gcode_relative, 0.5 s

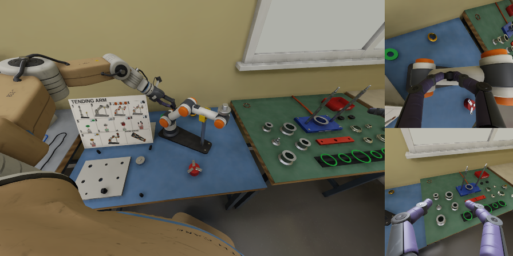R 530 -340 448, 85 15 -51, 17 -99 0, 66, tips 0 -42 146, 0 41 147. L 560 365 237, 47 -40 -79, -7 -91 42, 14, tips 0 15 146, 0 -16 146. Base. Head 24 47. Camera 92 33 663, 62 28 -73, 41 -91 0

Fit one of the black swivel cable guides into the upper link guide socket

T1 G91 G1 X-0.4 Y0.8 Z0.4 A0.0 B0.0 C0.0 S66.4
T2 G91 G1 X-0.5 Y-5.6 Z-5.4 A0.0 B0.0 C0.0 S0.0
T2 M100 (thumb) 0.0 -3.7 -2.0
T2 M100 (index) 0.0 6.3 -3.2
